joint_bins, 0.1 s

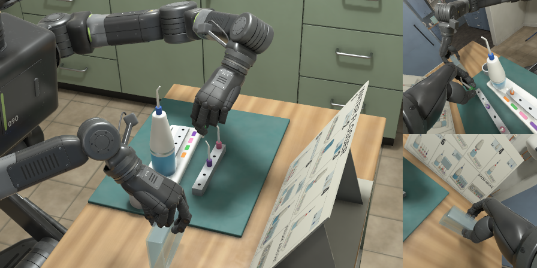R joints 114 44 -91 96 -104 69 -136, 603 -181 107, 0 0 -100, 98 19 0, 28, tips 15 23 124, 24 67 126, 7 67 126, -10 43 56, -22 42 51. L joints 108 22 -77 54 129 -92 -51, 561 66 162, -19 -7 -98, 8 99 -9, 3, tips 15 -38 124, 24 -54 125, 5 -57 125, -9 -41 58, -21 -40 52. Torso joints 181. Base. Camera 1083 -901 954, -39 70 -60, 89 45 -4

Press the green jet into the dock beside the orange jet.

128 128 128 128 128 128 128 35 128 128 128 128 128 128 128 128 128 128 128 128 128 128 128 129 142 126 149 122 145 151 0 128 128 128 128 128 128 128 128 128 128 128 128 128 128 128 128 128 128 128
